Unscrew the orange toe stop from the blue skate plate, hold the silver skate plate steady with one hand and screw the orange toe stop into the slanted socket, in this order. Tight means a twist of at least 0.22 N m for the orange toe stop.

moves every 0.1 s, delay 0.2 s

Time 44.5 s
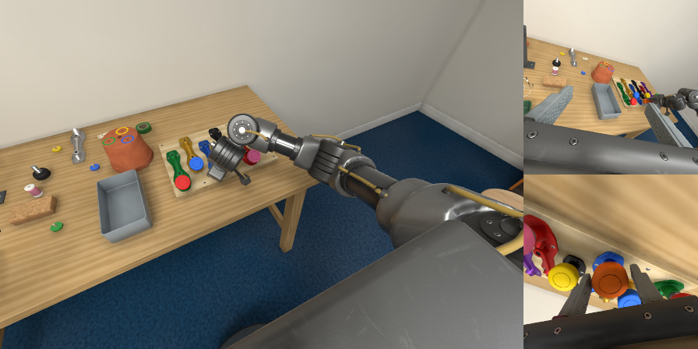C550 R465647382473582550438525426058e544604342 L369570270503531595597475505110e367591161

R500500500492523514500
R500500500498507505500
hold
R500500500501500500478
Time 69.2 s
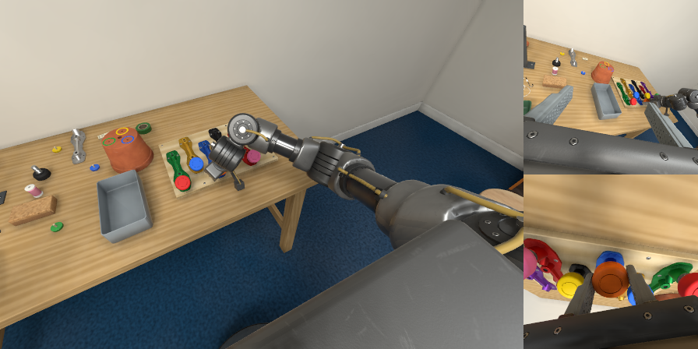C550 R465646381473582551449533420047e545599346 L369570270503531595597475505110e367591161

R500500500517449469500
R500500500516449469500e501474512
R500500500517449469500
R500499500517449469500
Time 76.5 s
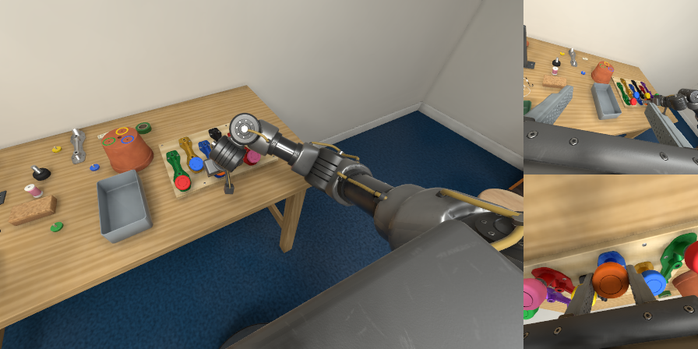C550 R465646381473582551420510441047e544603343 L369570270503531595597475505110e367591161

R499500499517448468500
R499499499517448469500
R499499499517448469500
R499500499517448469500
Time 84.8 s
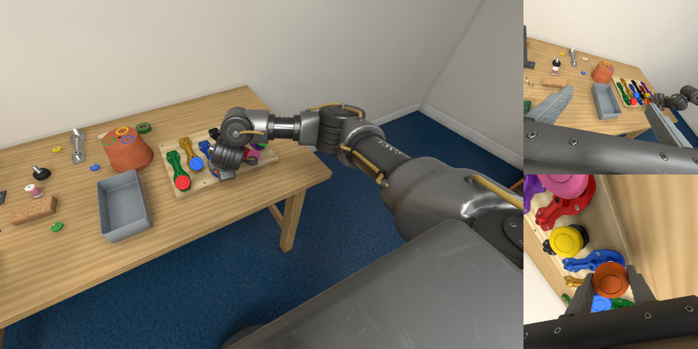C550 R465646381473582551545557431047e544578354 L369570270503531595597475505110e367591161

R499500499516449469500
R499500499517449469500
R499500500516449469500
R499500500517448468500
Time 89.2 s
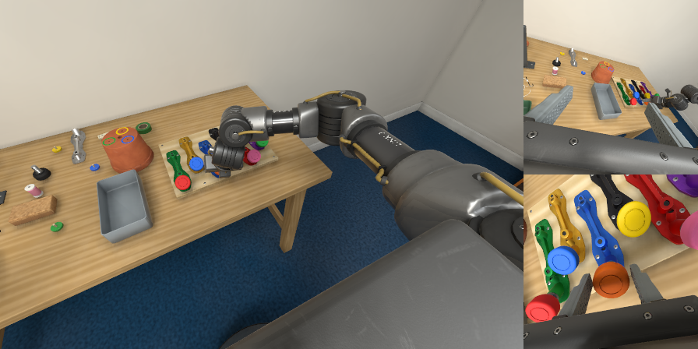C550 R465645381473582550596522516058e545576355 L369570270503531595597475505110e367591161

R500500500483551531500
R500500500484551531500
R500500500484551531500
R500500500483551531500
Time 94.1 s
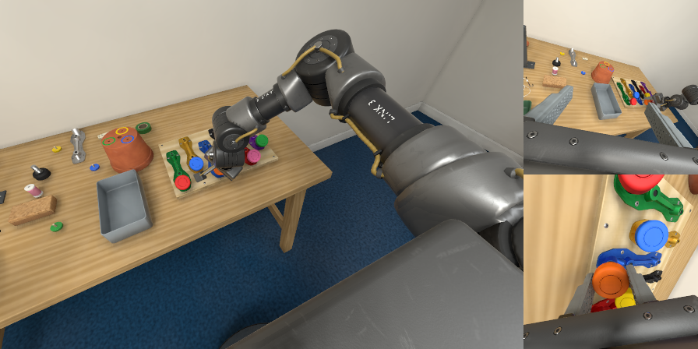C550 R465645381473582550414455526047e531547355 L369570270503531595597475505110e367591161

hold
R499499500501497498500
hold
hold
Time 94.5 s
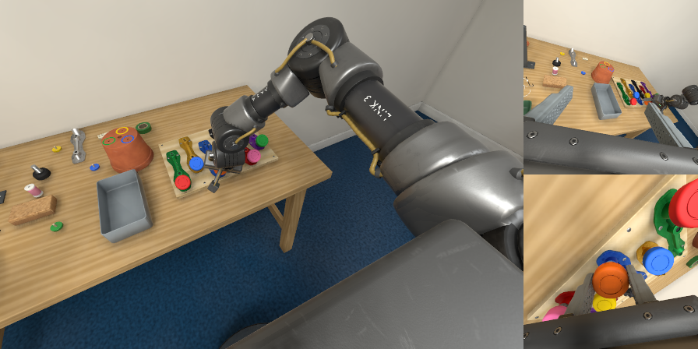C550 R465645380473582550404471497047e528544354 L369570270503531595597475505110e367591161

hold
R499499500500501501511
hold
hold
hold
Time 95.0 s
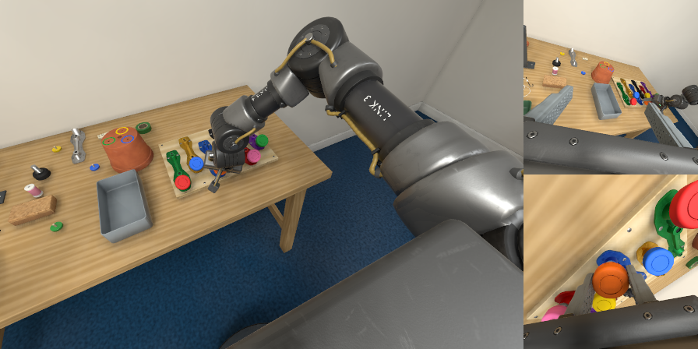C550 R465645380473582550405470496056e528544354 L369570270503531595597475505110e367591161

R501500500496510506500
R501500500490528517500
R501501500486544527500
R500501500484551531500
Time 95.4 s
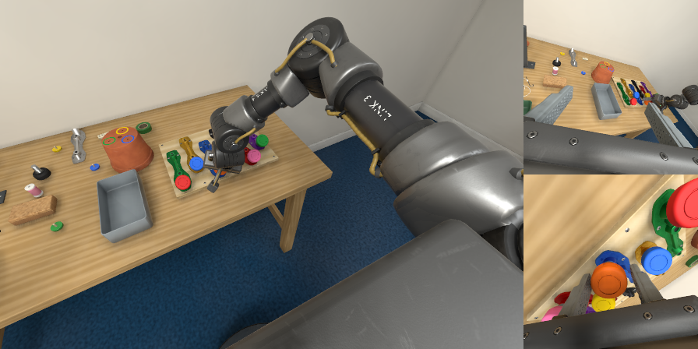C550 R465645381473582550406466505058e530545354 L369570270503531595597475505110e367591161

R500500500483551531500
R500499500483551531500
R501500500483551532500
R501501500484551532500
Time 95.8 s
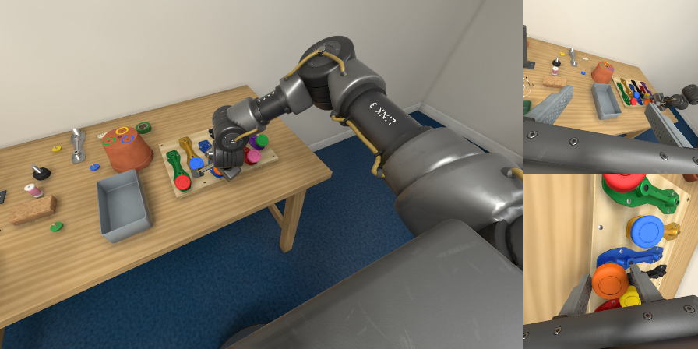C550 R465645380473582550450444566058e536554356 L369570270503531595597475505110e367591161

R501501500483551532500
R500500500483551531500
R499500500483551531500
R499500500484551531500e506521498
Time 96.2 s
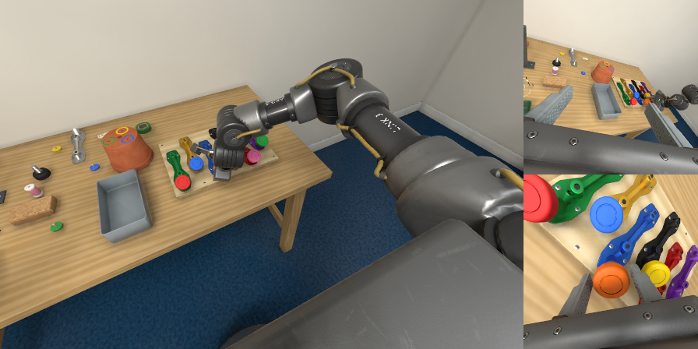C550 R465645380472582550528457586058e541564357 L369570270503531595597475505110e367591161

R500500500484551531500
R501500500483550531500
R501500500483550531500
R500500501483551531500
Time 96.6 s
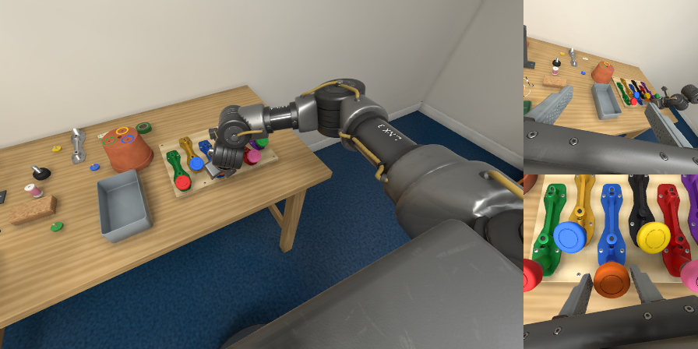C550 R465645380473582551587498549058e544573356 L369570270503531595597475505110e367591161

R499500500484551531500
R499500500483551531500e502521494
R500500499483552532500
R500500500483552532500
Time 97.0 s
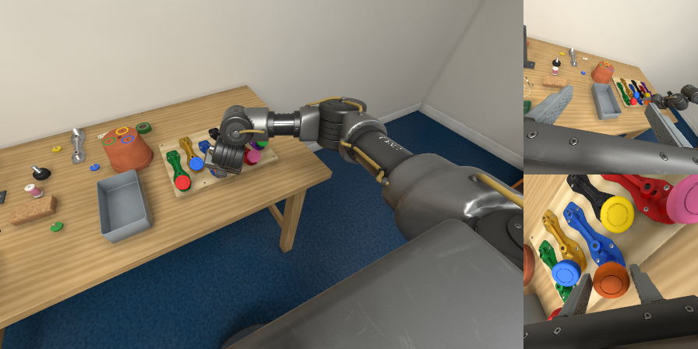C550 R465645381473582551589541481058e545581353 L369570270503531595597475505110e367591161

R501501500483551531500
R500500500484550531500
R500500500483551531500e499518492
R500500499483551531500e498509496
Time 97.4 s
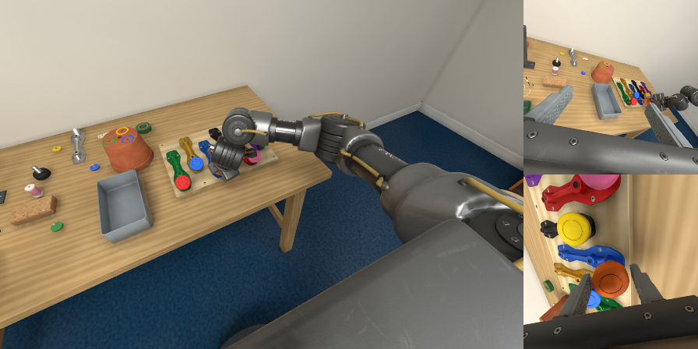C550 R465645381473582550532557425058e546590350 L369570270503531595597475505110e367591161

R500500500483552531500e499501500
R500500500483552532500e499499500
R500499501483551532500e500500499
R501499500483551531500e500500500
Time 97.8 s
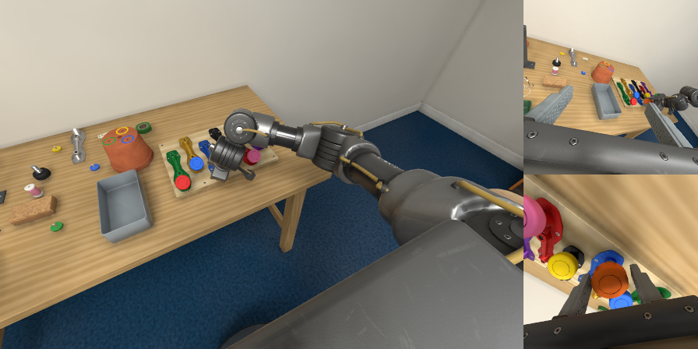C550 R465645380473582550455535418058e546592349 L369570270503531595597475505110e367591161

R500500500487541525500
R500500500493522514500
hold
hold
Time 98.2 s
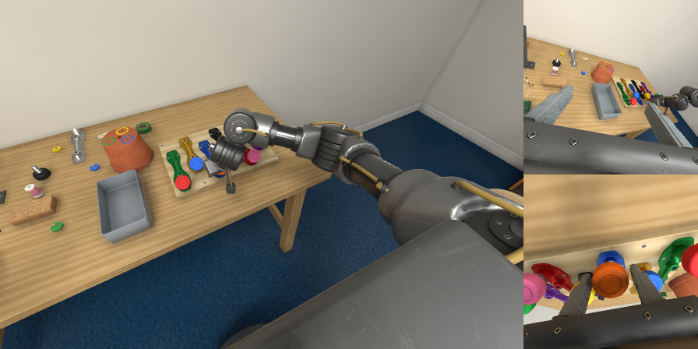C550 R465645381473582551411499455058e545593349 L369570270503531595597475505110e367591161

R500500500500500500478
hold
hold
hold
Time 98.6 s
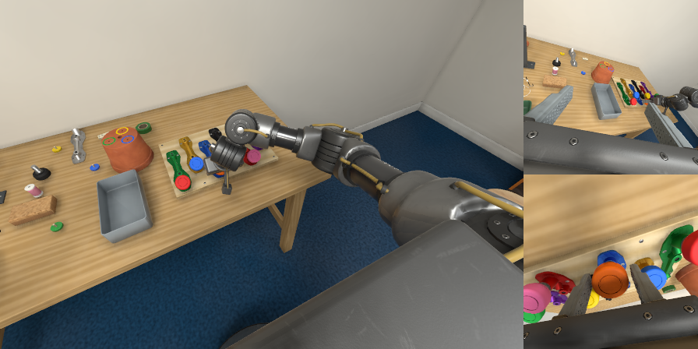C550 R465645381473582551409494460055e546594348 L369570270503531595597475505110e367591161

R499500499503490493500
R499500499509471482500e500485507
R499500499514456473500
R500500499517450469500
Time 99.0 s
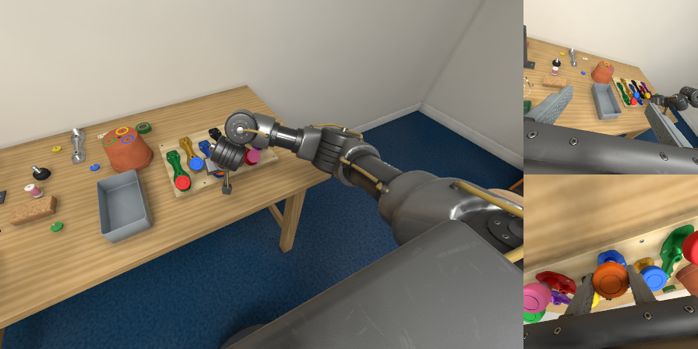C550 R465645381473582551412500453047e546592349 L369570270503531595597475505110e367591161

R500500499517449469500
R500500499517448468500
R500500499517448468500e497475508
R499500499517449468500
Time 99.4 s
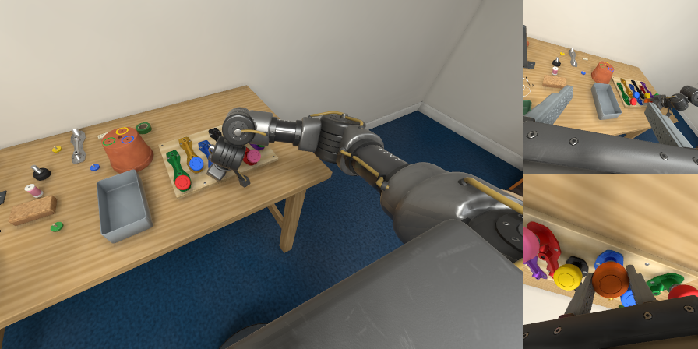C550 R465645381473582551466541415047e546584353 L369570270503531595597475505110e367591161

R499500499517449469500
R499500500517449469500
R499499500517448469500
R499499500517449469500e494476504
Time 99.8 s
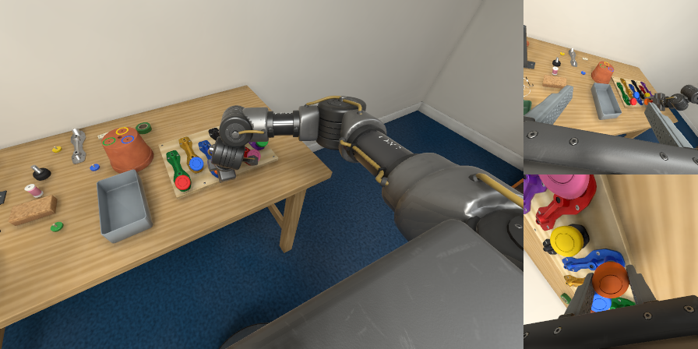C550 R465645381473582551545557431047e544575355 L369570270503531595597475505110e367591161

R499499500517449469500
R499499500517449469500
R499499500517449469500
R499499500517449469500e491475502
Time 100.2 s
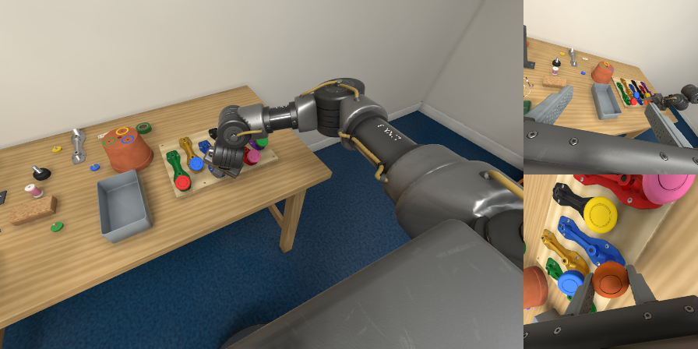C550 R465645381473582551593535492047e541566356 L369570270503531595597475505110e367591161

R499499500517449469500
R499499500517448469500
R499499500517448469500
R499499499517448469500
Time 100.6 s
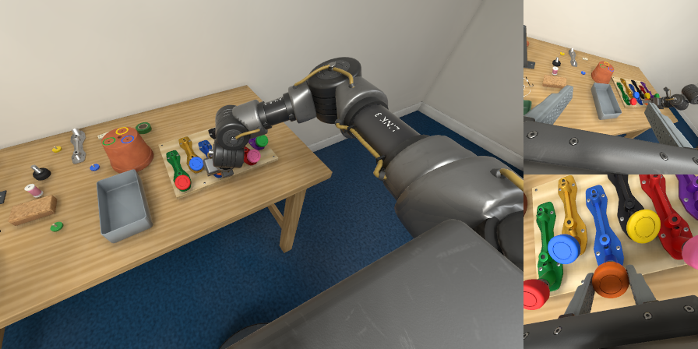C550 R465645381473582551586496551047e538559357 L369570270503531595597475505110e367591161

R499499500516449469500
R499499500516449469500e489484498
R499499500516449469500e497493499
R499499499516449469500e499499501
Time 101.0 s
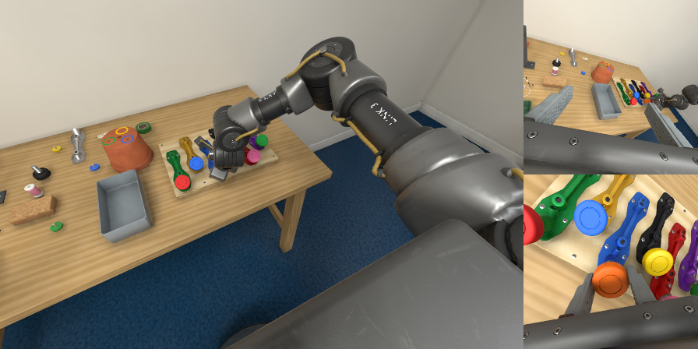C550 R465645380473582551525455586047e533551356 L369570270503531595597475505110e367591161

R499499499516449469500e499498500
R499499499516449469500e499498500
R499500499517448468500
R499500499516449469500
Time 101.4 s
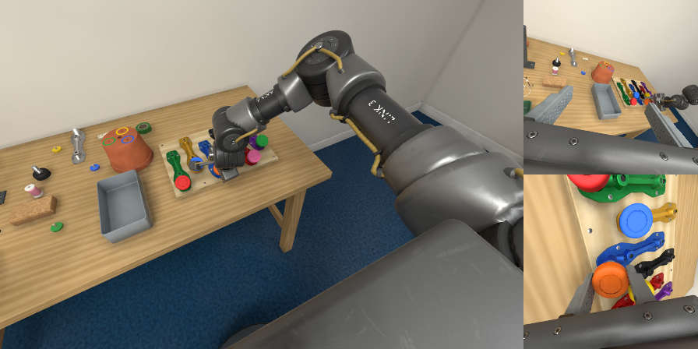C550 R465645380473582551440444557047e532548355 L369570270503531595597475505110e367591160

R499500499513460475500
R499500499507478486500
R499500499502492495500
hold
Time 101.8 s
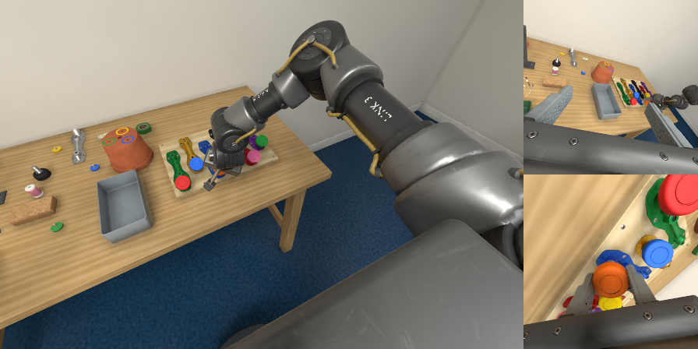C550 R465645381473582551406466504047e529544354 L369570270503531595597475505110e367591161

hold
R499500499499501500511
hold
R500500500
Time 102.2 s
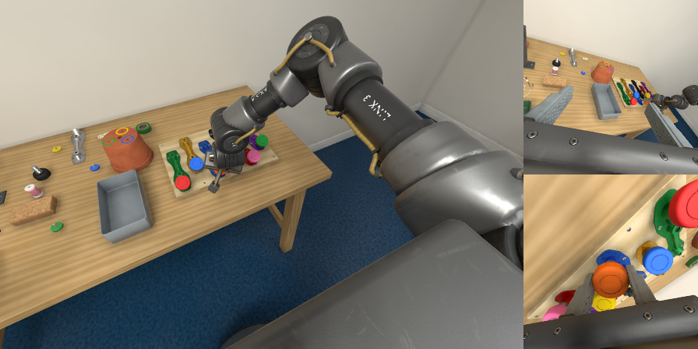C550 R465645380473582551404471496047e528543353 L369570270503531595597475505110e367591160

R501500501500500500500
R501500501499503502500
R501500500494519512500
R500500500488537523500
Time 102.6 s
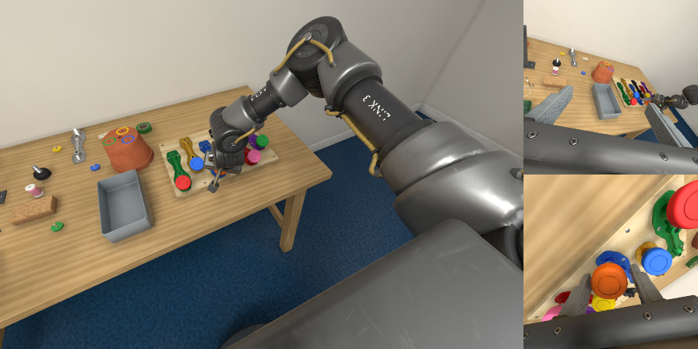C550 R465645380473582550404471497058e528544354 L369570270503531595597475505110e367591161

R501500500484548530500
R501500500483551531500
R501500500483551531500
R500500500484551531500
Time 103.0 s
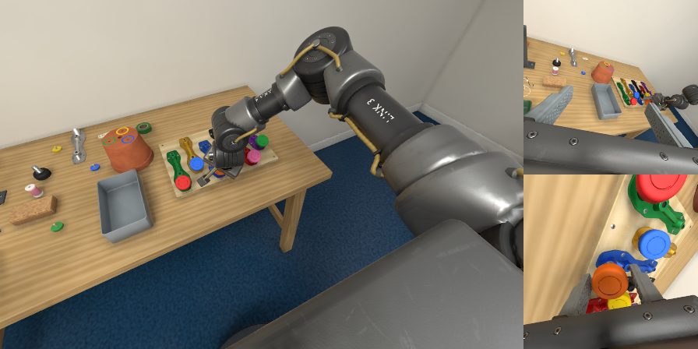C550 R465645380473582550428448546058e534551356 L369570270503531595597475505110e367591161

R499500500484551532500
R500500501484551531500
R500500500483551532500
R501500500483551531500
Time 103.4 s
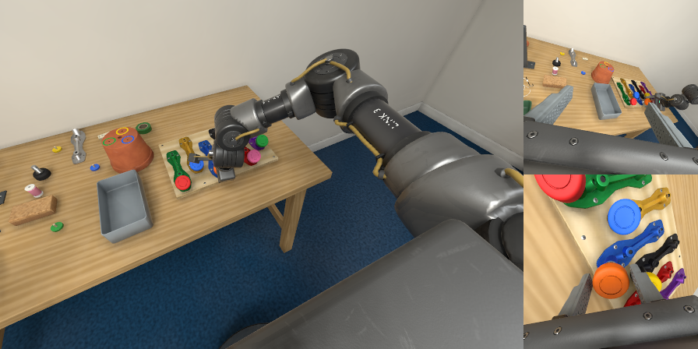C550 R465645380473582551498447585058e539560357 L369570270503531595597475505110e367591161

R500500500483551532500
R500500500483551531500
R500501500483551531500
R500500500484551531500e504519497
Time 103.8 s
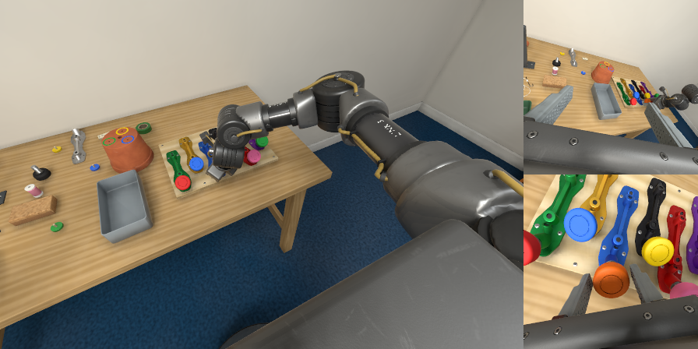C550 R465645380473582550570481569058e543569356 L369570270503531595597475505110e367591161

R500500500484551531500
R500500500484551531500
R500500500483551531500
R500500500483551532500
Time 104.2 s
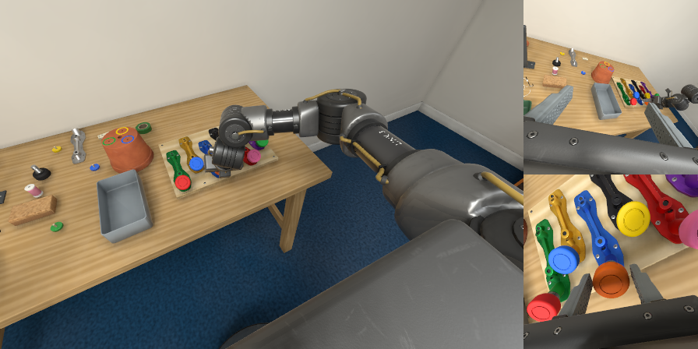C550 R465645380473582551596527507058e545577355 L369570270503531595597475505110e367591161

R500500500484550531500
R500500500483551531500
R500500500483551531500
R500500500483551531500
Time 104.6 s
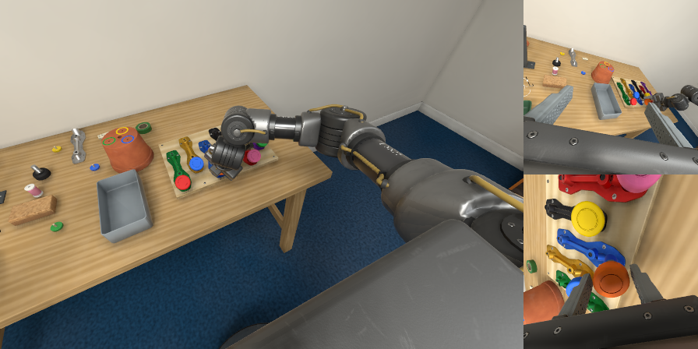C550 R465645380473582551559556441058e546586352 L369570270503531595597475505110e367591161

R500501500483552531500e499512495
R500500500484551531500e500502499
R500500500484551532500e501498501
R500500499483551532500e501500500
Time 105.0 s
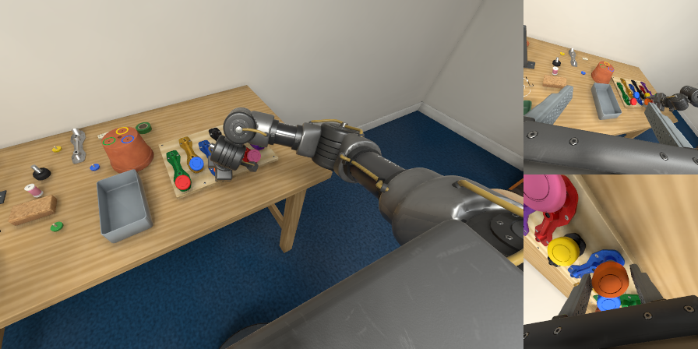C550 R465645380473582550483547414058e545591350 L369570270503531595597475505110e367591161

R500500500483551532500e500499500
R500499500484548530500
R501500500489532519500e499504498
R501500499495514509500
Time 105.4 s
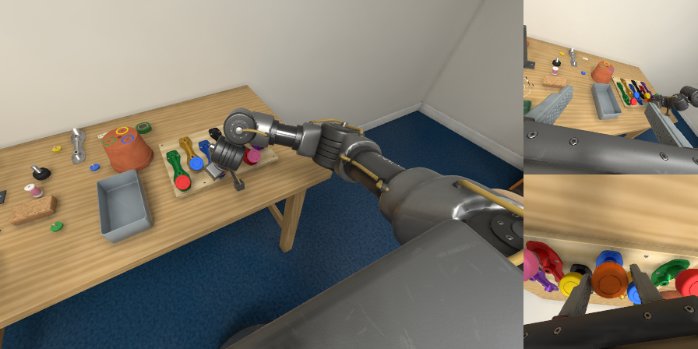C550 R465645380473582551419509443058e546592349 L369570270503531595597475505110e367591161

R500499501499503502500
R500500500500500500478
hold
hold
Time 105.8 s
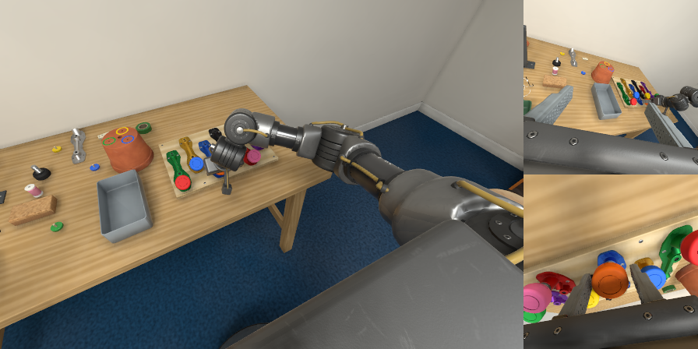C550 R465645380473582550408494460058e546592349 L369570270503531595597475505110e367591161

hold
hold
hold
R499499500501497498500
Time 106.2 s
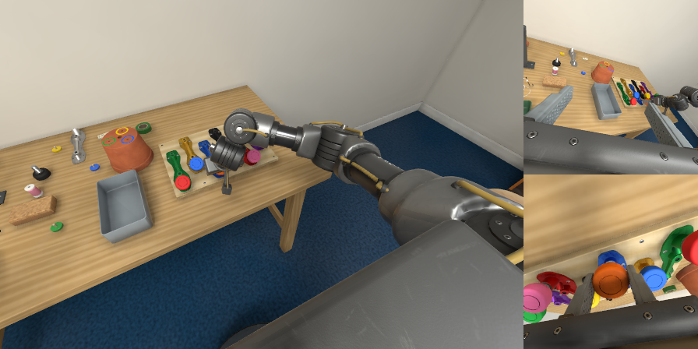C550 R465645380473582550408494460047e546592349 L369570270503531595597475505110e367591161

R499499500506481488500
R499499500512463478500
R499499500516451470500
R499499500517449469500e499476509
R499499500517448469500
